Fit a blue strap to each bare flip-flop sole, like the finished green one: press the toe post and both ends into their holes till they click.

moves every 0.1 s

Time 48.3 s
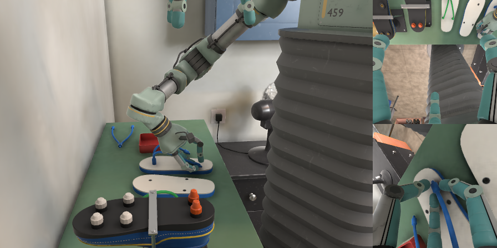C521 R503611456560578517425562478018t500483647i514508646m485508646e505543502 L503504380500600500440500580142t500582647i571459647m429459647e556450335

Rt500505500m504498500
Rt500505500i496498500m504498500
Rt500505500i496498500m504498500
Rt500504498i495498498m505498498
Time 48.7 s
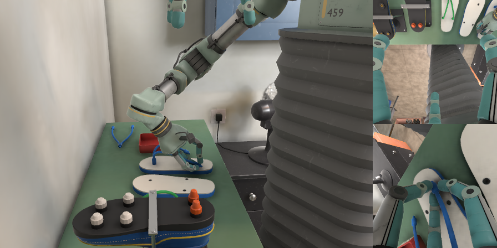C521 R503611456560578517425562478012t500487647i512507647m488506647e505543502 L503504380500600500440500580142t500582647i571459647m429459647e556450335

Rt500511494i487493492m514493492
Rt500517489i479488484m522488484
Rt500518489i478487484m523487483
hold
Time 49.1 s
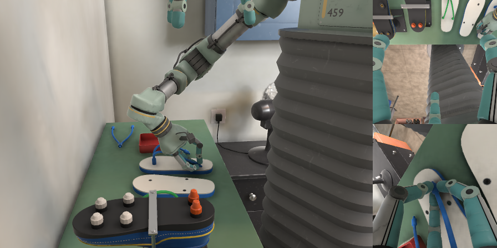C521 R503611456560578517425562478008t500489646i510506645m489505646e505543502 L503504380500600500440500580142t500582647i571459647m429459647e556450335

Rm522488484
hold
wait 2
R498494500499503503500
R496490501498505507500
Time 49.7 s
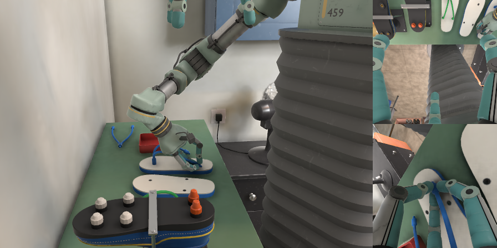C521 R503611456560578517425562478007t500489646i510506645m489505646e505543502 L503504380500600500440500580142t500582647i571459647m429459647e556450335

R494487502497509514500e509494522
R494486503497512520500e516494531
R494487503496516528500
R495488502496518533500
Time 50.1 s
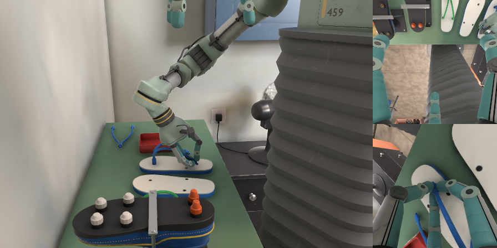C521 R500608456547588508413547486007t500489646i510506645m490505645e508541511 L502504380500600500440500580142t500582647i571459647m429459647e556450335

R496489502497518538500
R497491501498517539500e533502530
R498493500500516539500e534508521
R499495499501515537500e536516511
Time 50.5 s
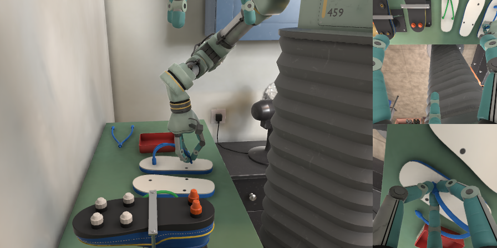C521 R498606457515599500401515500007t500489646i510506645m490505645e518540521 L503504380500600500440500580142t500582647i571459647m429459647e556450334

R500496499502514534500e533519503
R500497499503512529500
R500498499503509522500
R500499499502506516500
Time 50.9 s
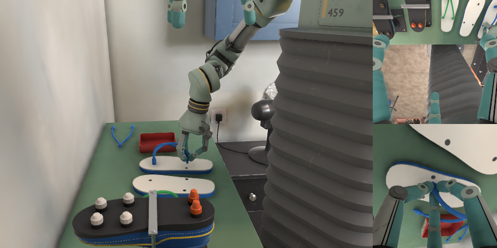C521 R497606456481598502403481514007t500489646i510506645m490505645e527546522 L503504380500600500440500580142t500582647i571459647m429459647e556450335

Rm522489485
R500499500
hold
hold
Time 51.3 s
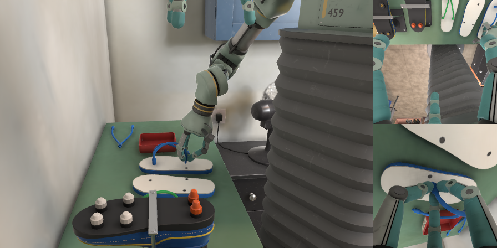C521 R496606456471595504406470517007t500489646i510506645m490505646e530548522 L502504380500600500440500580142t500582647i571459647m429459647e556450335

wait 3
R501499500
hold
hold
R502501499
R504503497
R504506497
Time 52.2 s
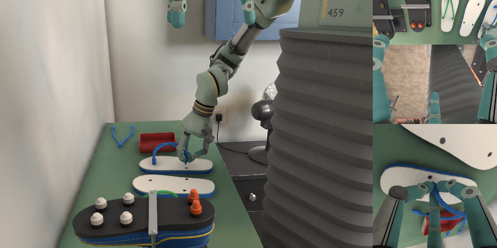C521 R496606456471595504406470517007t500489646i510506645m490505646e530548522 L503504380500600500440500580142t500582647i571459647m429459647e556450335

R503507497
R502507499
R502506499
R502506500
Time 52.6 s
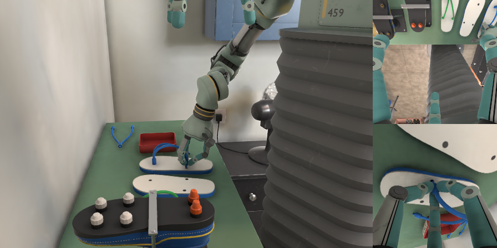C521 R496609455471595504406470517007t500489646i510506645m490505646e531549521 L503504380500600500440500580142t500582647i571459647m429459647e556450335

R502505500
R502505501
R502505500
hold
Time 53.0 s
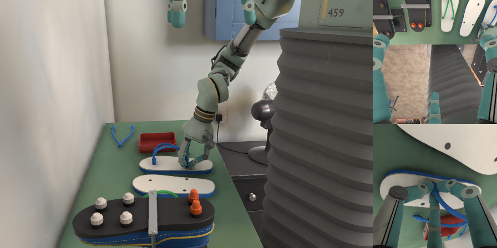C521 R497610456471595504406470517007t500489646i510506645m490505646e532550521 L503504380500600500440500580142t500582647i571459647m429459647e556450335

hold
hold
R501503501t500519489i475485481m526487481
R502505501t500524484i470482473m531484473
R502507501t500525483i469482472m532483472
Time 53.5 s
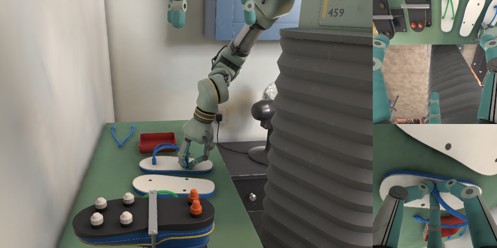C521 R497611455470595504406470517007t500489645i510506645m490506645e532550521 L503504380500600500440500580142t500582647i571459647m429459647e556450335

R502507501
R502508501m532483473
R502508501
R502509502
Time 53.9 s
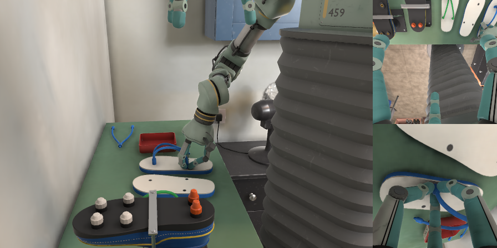C521 R497612455470595504406470517006t500491644i510507645m490506645e532550521 L503504380500600500440500580142t500582647i571459647m429459647e556450335

R502510502t500522485
R502510502t500523484i469481473m531481473
hold
hold
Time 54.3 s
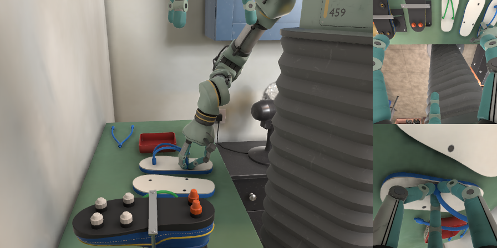C521 R497612455470595504406470517006t500492643i510508645m490507645e533550521 L503504380500600500440500580142t500582647i571459647m429459647e556450335

hold
R501503501t500512494i482489489m518489489
R500497499t500499500i499500500m501500500
R501494499t500498500i501500500m499500500
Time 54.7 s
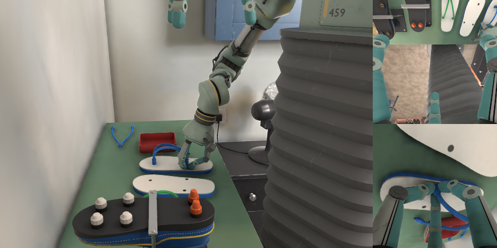C521 R497612455470595504406470517009t500491644i511509646m489508646e533550521 L503504380500600500440500580142t500582647i571459647m429459647e556450335

R502493499t500497500i502501500m498501500
R506490498
R512486498
R520479496i500500499
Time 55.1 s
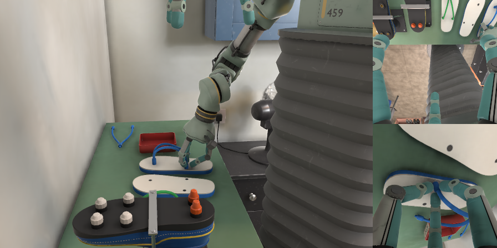C521 R498609455471596504406470517013t500489644i513509646m487509646e533550520 L502504380500600500440500580142t500582647i571459647m429459647e556450335

R525472496t500498501i501500500m498501500
R518467498500497495500t500495501i502500500m497501500
R508466503499493489500t500494502i503500501
R497467509499487479500t500495502m497500501
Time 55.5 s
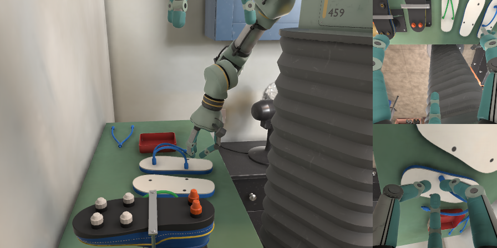C521 R504601455476597503404476514019t500484645i515509646m485510646e533550521 L503504380500600500440500580142t500582647i571459647m429459647e556450335

R491469513500482471500t500497502m498500501
R487472518501479466500t500498501i501501501
R483475521503477463500
R480481527505476463500i501500500
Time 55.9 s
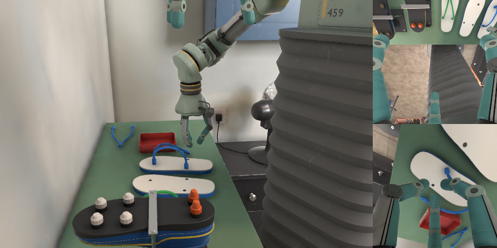C521 R500593460509600504401509492022t500481646i516510647m484509647e517537525 L502504380500600500440500580142t500582647i571459647m429459647e556450335

R477489531506475463500e459472488
R475499535507475465500e466485480
R475509536507475468500e472497473
R478517532506477473500
